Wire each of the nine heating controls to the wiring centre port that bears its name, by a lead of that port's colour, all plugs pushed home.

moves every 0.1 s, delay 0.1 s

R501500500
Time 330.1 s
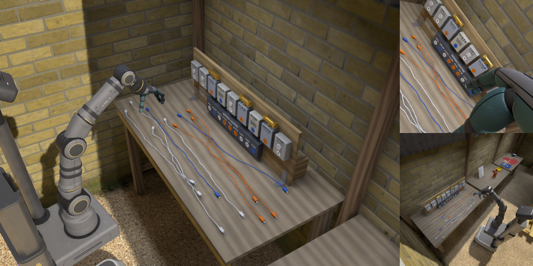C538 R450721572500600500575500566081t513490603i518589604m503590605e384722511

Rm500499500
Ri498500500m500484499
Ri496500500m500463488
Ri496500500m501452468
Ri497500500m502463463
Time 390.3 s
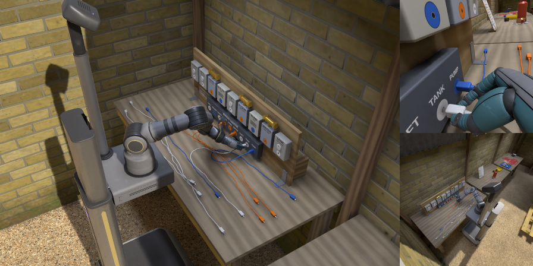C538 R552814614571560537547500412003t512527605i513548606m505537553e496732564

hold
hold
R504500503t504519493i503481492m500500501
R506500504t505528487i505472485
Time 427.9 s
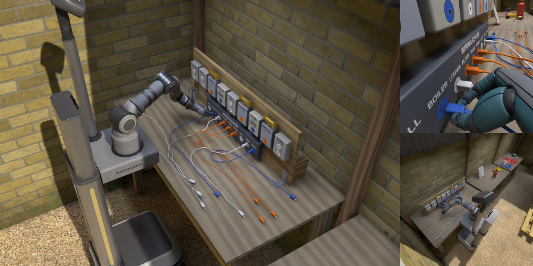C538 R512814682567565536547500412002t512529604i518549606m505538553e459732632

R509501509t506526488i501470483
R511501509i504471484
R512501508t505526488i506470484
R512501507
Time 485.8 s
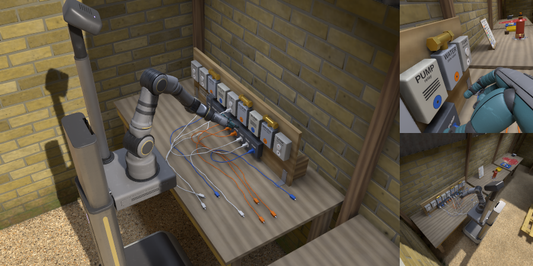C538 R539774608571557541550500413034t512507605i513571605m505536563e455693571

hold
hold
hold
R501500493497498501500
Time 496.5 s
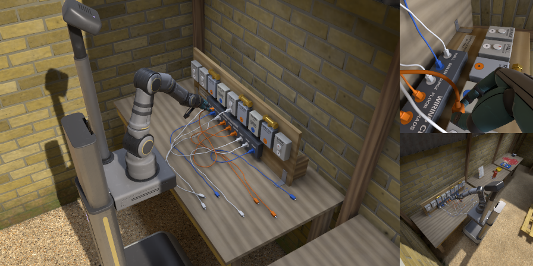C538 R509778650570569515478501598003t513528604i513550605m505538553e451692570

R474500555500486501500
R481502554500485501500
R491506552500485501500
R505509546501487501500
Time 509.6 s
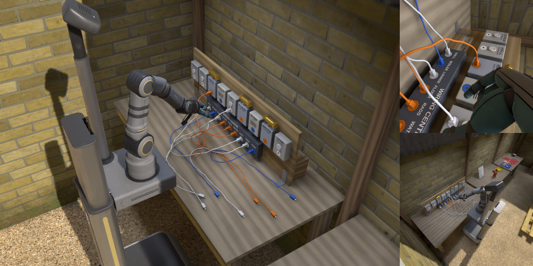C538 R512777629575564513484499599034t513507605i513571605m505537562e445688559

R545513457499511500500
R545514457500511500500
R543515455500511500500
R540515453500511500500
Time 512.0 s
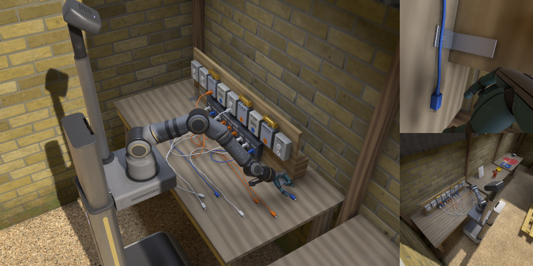C538 R600816541560565453561500579034t513507605i513571605m505537562e499733556

R508503502
hold
hold
hold
R500501501500501500500t500502500i500497500
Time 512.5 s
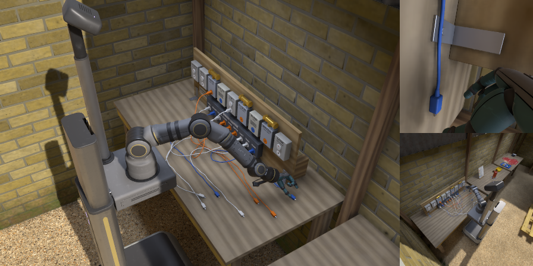C538 R602817542560565453562500579034t513507605i513571605m505537562e500735555

R500504501t500504500i500495500
R500508501t500505500i500495500
R500510501i500495500
R500514501t500504500i500495500
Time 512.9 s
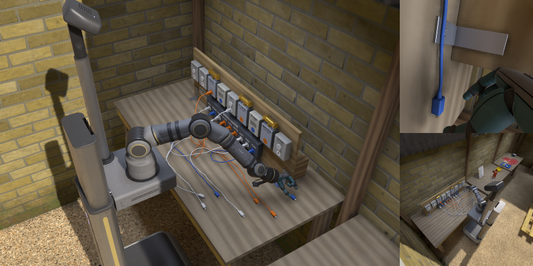C538 R602819542560565452563500578028t513511605i513566605m505537562e500737556

R499516501t500504500i500495500
R499515501t500504500i500495500
R500512501t500504500i500495500
Rt500505500i500495500
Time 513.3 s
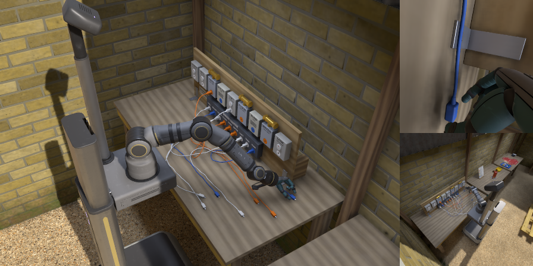C538 R602825542560565452563500578021t513515605i513561605m505537562e501742557

R500503500t500505500i500495500
Rt500505500i500495500
Rt500505500i500495500
Rt499505500i500495500
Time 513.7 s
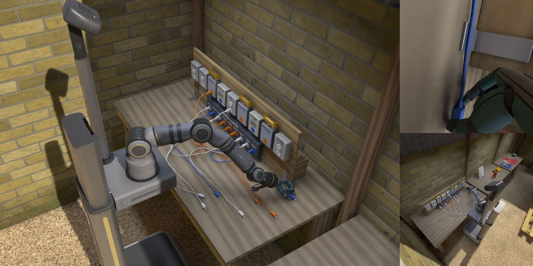C538 R602826543560564452563500578013t513520605i513555605m505537562e501743557

Rt499505500i500495500
Rt499505500i500494500
R500499500t500506500i501494500
R498496499t500503499i500497499
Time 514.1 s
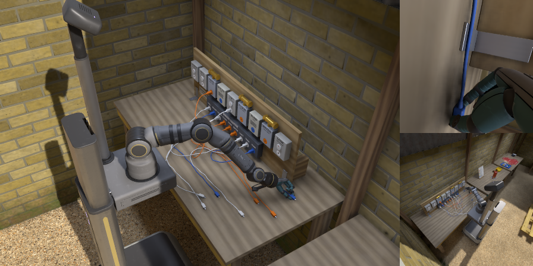C538 R602826543560565452563500578006t512525605i513550606m505537562e501743557

R495493497t501507498i501494498m500500499
R490486494t501511496i501490496m500500497
R486481492t501512496i502489496
R484477491t501512496i502488495m500500497
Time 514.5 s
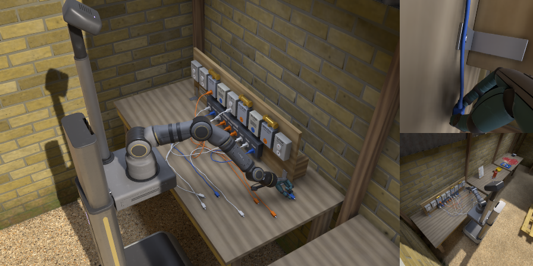C538 R599823541560564452563500578004t512526605i513549606m505537560e500737557

R484477491i502488496m500500497
R489484493
R494492497m500500497
hold
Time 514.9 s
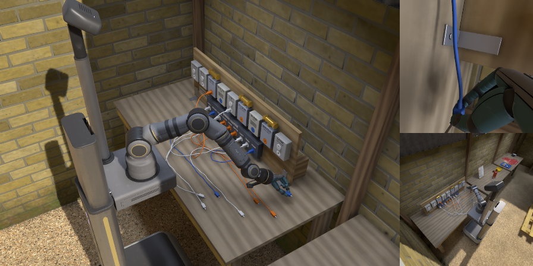C538 R594816538560564452562500578004t512527604i513548606m505537557e497729557

hold
Rt502512497m500500498
R499499500500499500500
R492491499500496500500
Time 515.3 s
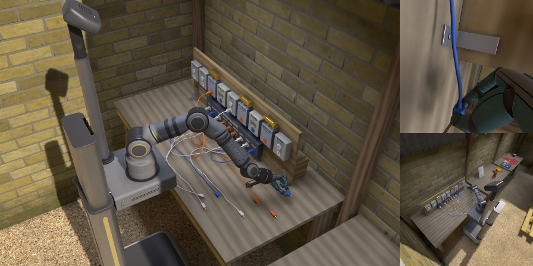C538 R594815538560564452562500578004t512526605i513548606m505537555e497729557

R483482498500493500500m500501498
R472470497500488500500
R464462496500484501500
R458457496500482501500
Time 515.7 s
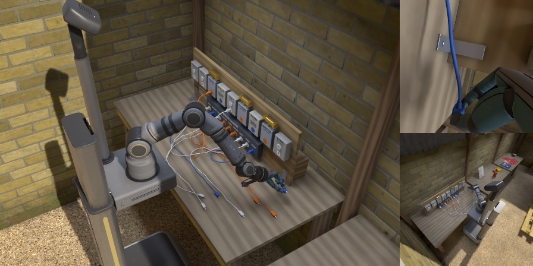C538 R585806538566564461551500586004t513526605i513548606m505538553e492717553

R456456496500481501500
R455457500501480501500
R456458504501480502500
R459463512500479502500
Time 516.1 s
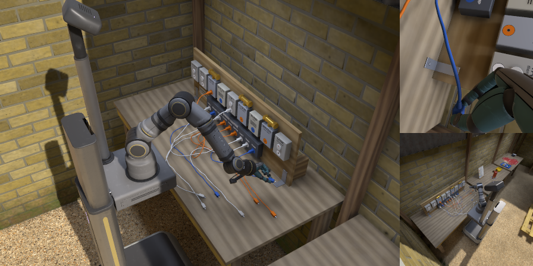C538 R569790538573565478528500596004t513526605i513548606m505538553e479703549

R463468521500479501500
R468476532500478501500
R473483541500478501500
R478490550500479502500
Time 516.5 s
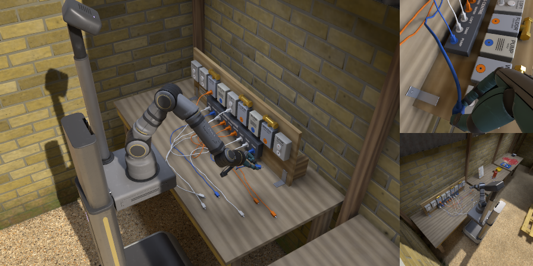C538 R556780549576565498501501600004t513526605i513548606m505538553e469695549

R481495556500480501500
R484498558500480501500
R485499558501480501500
R487500558501481501500
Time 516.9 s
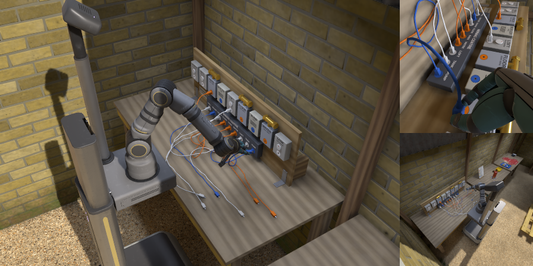C538 R549779570573566518476501597004t513526605i513548606m505538553e466694552

R489501557500481501500
R496503554500481501500
R504506550500482501500
R513509544501484501500
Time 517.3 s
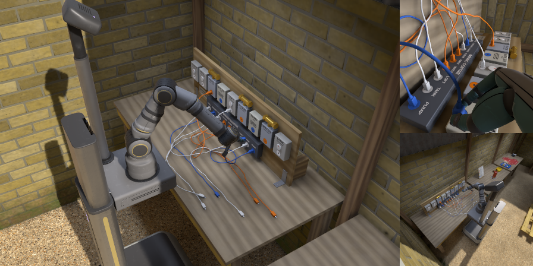C538 R546780591565567534453500588004t512526605i513548606m505538553e470696557

R518510538500485500500
R520510529500487500500
R518509523500490500500
R512506513
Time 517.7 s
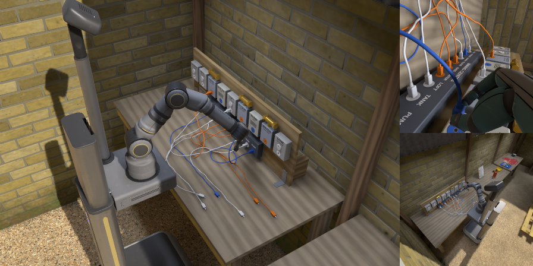C538 R553784604558568545438500579004t512526605i513548606m505538553e480704561

R505502506501498500500
hold
hold
hold
R502500500
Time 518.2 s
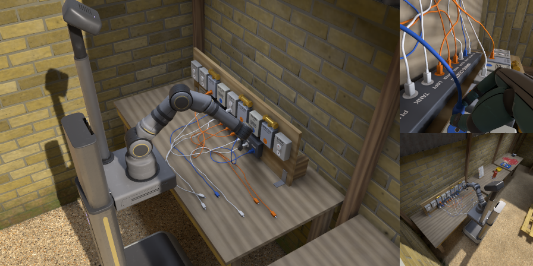C538 R554784606557567547437499578004t512526605i513548606m505538553e481706562

R504499500500500499500
R504499501
R504499501
R504500502
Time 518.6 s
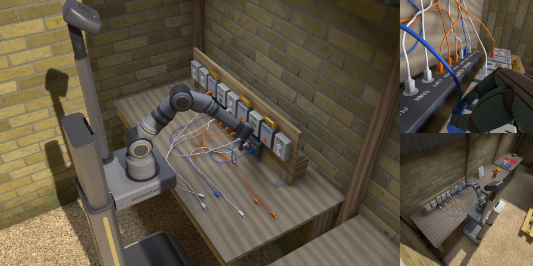C538 R555784606558567547437500578004t512526605i513548606m505538553e482706562

R504500502
R504500502
R504500502
R504500502
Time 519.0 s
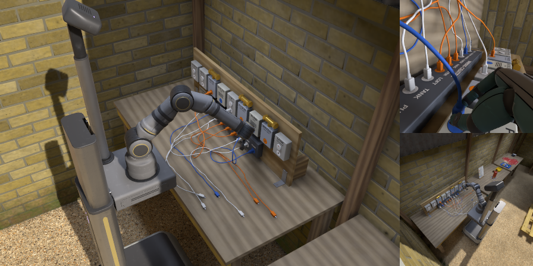C538 R556784607558567547437500578004t513526605i513548606m505538553e482707562

hold
hold
R505500502t501515495i502486494
R507500502t502524490i504478489m500499501
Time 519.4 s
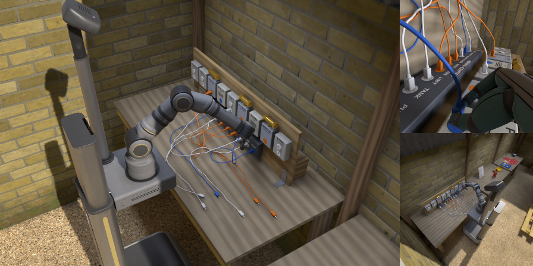C538 R556784607558567547437500578004t514527605i513548606m505538553e482707562

R510500503t503529486i506473485
R512500503i506472485
R513500504t502528487m500500499
R514500505t501527488
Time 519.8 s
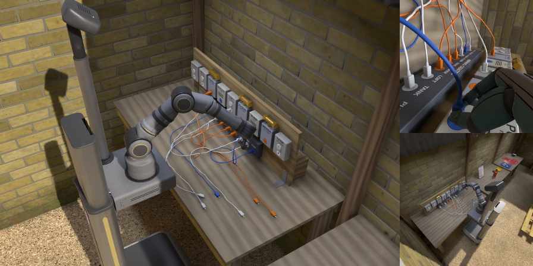C538 R558784608557567547436500577001t516529604i514549606m505537553e484709563

R513501505
hold
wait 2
R506500501t500521491i504477489
R503500500t500507498i501492498
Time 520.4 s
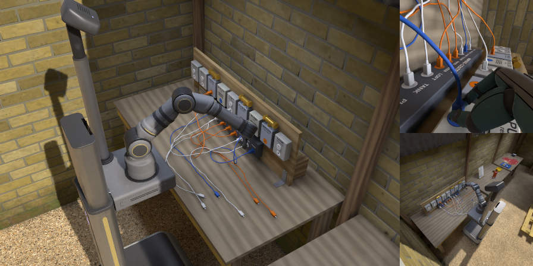C538 R559784608557567547436500577001t516529604i514549606m505537552e484710563

R501500500t500499500i500501500
R500500499t500499500
R499500498t500498500i500501500
R497499497t500498500i500501500
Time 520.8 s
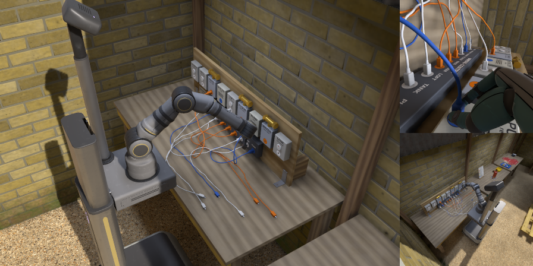C538 R558784608558567547437500577005t516527604i514552606m505537552e484708563

R490492494t499495500i499505499m500500502
R483484489t498489500i499512499
R476477482500502500500t497485500i499516499m500500505
R473476475500505500500t498485500i500515500m500500505
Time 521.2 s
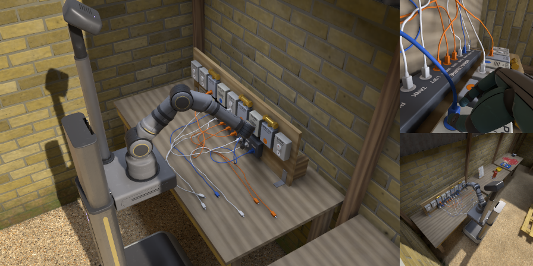C538 R554780605558567547437500578015t515520604i513559605m505537554e478703561

R474482466500511500500t498490500i500509500m500500505
R477490460500516500500m500500505
R481497456500520500500i500501500
R484501456500521500500
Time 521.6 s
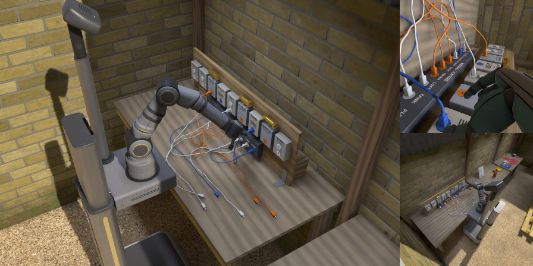C538 R545774592565566537450500587033t513509604i513571605m505537560e465694555

R488503457500521500500
R492505459500521500500
R497507460500522500500
R502510462499522500500
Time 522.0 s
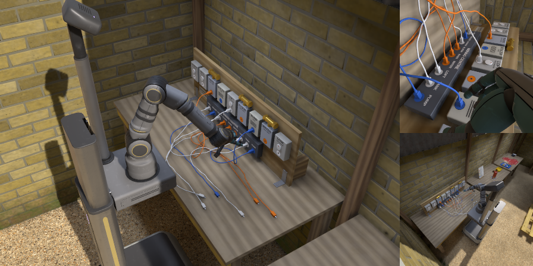C538 R541775577572566521472500596033t513508604i513571605m505537562e459691552

R507512464499522500500
R512514466500521500500
R516517468500521500500
R520519468500521500500
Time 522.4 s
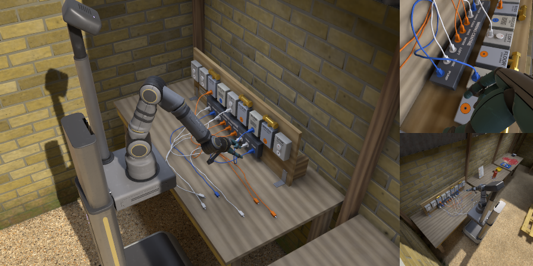C538 R544780561575566497504500600033t513508604i513571605m505537562e459691550

R524521470499522500500
R528522471499522499500
R529523473499522499500
R530523473500522499500
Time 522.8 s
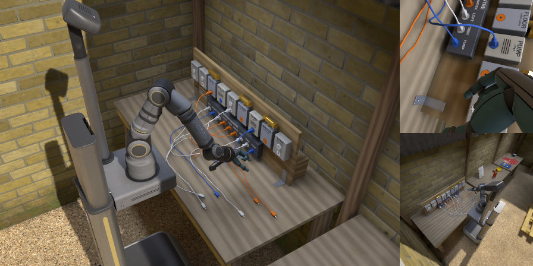C538 R553788549572566476531501595033t513508604i513571605m505537562e469695552

R530524472500521500500
R530524472500521499500
R530524472499522499500e530526514
R528524473499522499500
